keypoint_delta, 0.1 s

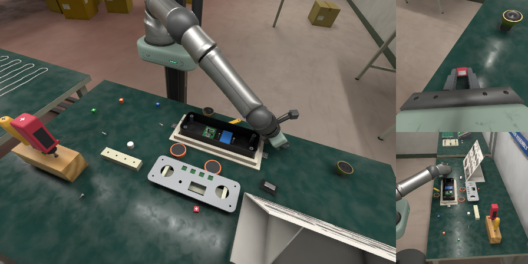R 369 542 435, 69 71 14, 20 0 -98, 25. Base. Camera 550, 5 76 65, 100 -6 0

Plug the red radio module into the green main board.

R501497501503502474493502522 B500500500
